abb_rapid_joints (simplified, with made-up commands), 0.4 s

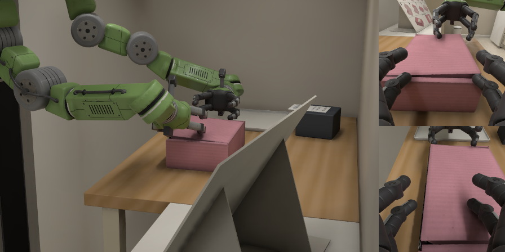R joints 13 -13 55 54 114 -131 46, 483 -64 104, 2 91 -41, 100 0 5, 76, tips 18 -47 147, 18 46 146, -18 43 147, -18 -43 147. L joints 22 11 47 13 133 -140 32, 518 121 99, 1 -100 -6, -100 -1 0, 85, tips 18 50 147, 18 -51 147, -18 -50 147, -18 51 146. Torso joints 704. Base. Camera 867 -1421 464, -25 93 -25, 97 26 0
T_ROB_R: MoveAbsJ [13.4,-12.6,55.1,54.0,114.3,-130.6,45.6], v10, fine, tool0;
T_ROB_R: g_MoveTo 76.5;
T_ROB_R: Set_thumb [18.4,-46.6,146.9];
T_ROB_R: Set_index [18.4,45.9,146.5];
T_ROB_R: Set_middle [-18.4,42.8,147.0];
T_ROB_R: Set_ring [-18.4,-43.4,146.9];
T_ROB_L: MoveAbsJ [21.8,10.6,47.3,13.1,133.1,-139.6,32.4], v10, fine, tool0;
T_ROB_L: g_MoveTo 85.0;
T_ROB_L: Set_thumb [18.0,50.3,146.5];
T_ROB_L: Set_index [18.4,-50.7,146.6];
T_ROB_L: Set_middle [-18.4,-50.3,146.6];
T_ROB_L: Set_ring [-18.4,51.4,146.5];
Set_torso [704.4];
Set_base [0.0,0.0,0.0];

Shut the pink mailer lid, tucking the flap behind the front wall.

T_ROB_R: MoveAbsJ [13.1,-11.2,54.2,51.9,113.9,-130.8,46.8], v30, fine, tool0;
T_ROB_R: g_MoveTo 76.7;
T_ROB_R: Set_thumb [18.4,-46.7,146.9];
T_ROB_R: Set_index [18.4,46.2,146.5];
T_ROB_R: Set_middle [-18.4,40.1,145.6];
T_ROB_R: Set_ring [-18.4,-46.4,146.9];
T_ROB_L: MoveAbsJ [21.8,10.9,46.2,13.5,131.8,-138.8,31.1], v20, fine, tool0;
T_ROB_L: g_MoveTo 85.4;
T_ROB_L: Set_thumb [18.0,49.6,146.5];
T_ROB_L: Set_index [18.4,-51.0,146.6];
T_ROB_L: Set_middle [-18.4,-57.3,145.6];
T_ROB_L: Set_ring [-18.4,46.3,146.8];
Set_torso [703.5];
Set_base [-0.1,0.0,0.0];
